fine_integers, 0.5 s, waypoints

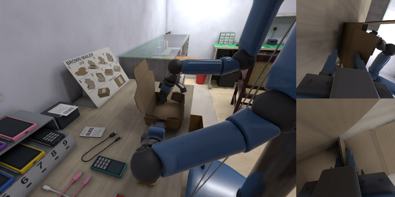R 460 -107 838, 28 -5 -96, -9 -100 3, 6. L 381 191 887, 14 -90 -41, 6 -40 91, 43. Base. Camera 266 567 1266, 34 -79 -51, -93 -37 -3
45963,-10659,83826,30654,-1349,4457,646,38099,19114,88743,19851,1530,957,4329,0,0,0

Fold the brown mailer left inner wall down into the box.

45950,-10691,83264,30709,-1487,4896,0,38804,14550,89673,19813,1530,975,5577,8,-44,-1
